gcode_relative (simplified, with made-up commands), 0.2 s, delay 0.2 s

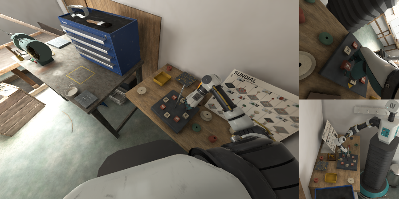R 348 -375 64, 21 0 -98, -48 87 -10, 15, tips 16 25 124, 15 66 125, 7 45 62, -10 43 56, -22 42 51. Base. Camera 61 -23 679, 55 -14 -82, -25 -97 0

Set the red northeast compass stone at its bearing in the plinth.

G91 G1 X0.4 Y0.9 Z-3.2 A-0.4 B0.6 C0.5 S0.0
